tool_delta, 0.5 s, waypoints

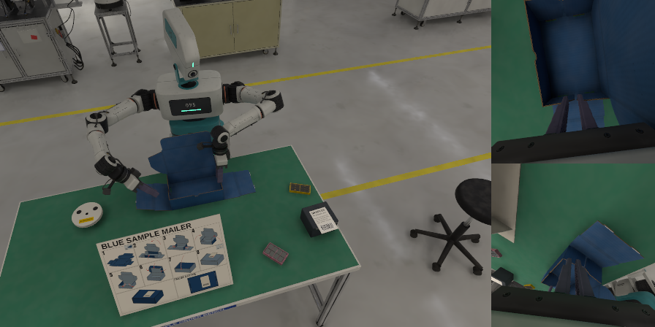R -413 1061 842, 48 86 17, -62 20 76, 10. L -140 1105 967, -8 99 -6, -24 4 97, 23. Base. Camera 1182, -1 72 69, 100 1 0

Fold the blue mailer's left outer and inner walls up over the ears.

R542539476494506460490 L501503522496501501501
